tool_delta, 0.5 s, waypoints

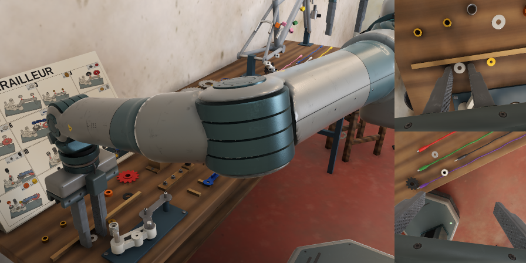R 555 314 1434, 0 100 0, 93 0 37, 128. L -208 530 568, 0 100 -1, 56 0 83, 29. Base. Camera 1323, 0 46 89, 100 0 0

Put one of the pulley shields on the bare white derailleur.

R500500500 L501500502499501500490 B500500500
